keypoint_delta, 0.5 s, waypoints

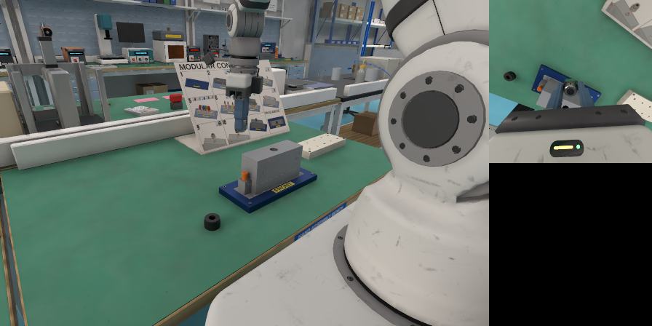R -1 194 654, -1 100 0, 27 0 96, 28. Base. Camera 346, 2 42 91, 100 -4 0

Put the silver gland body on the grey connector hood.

R530500481520501530481501475 B500500500
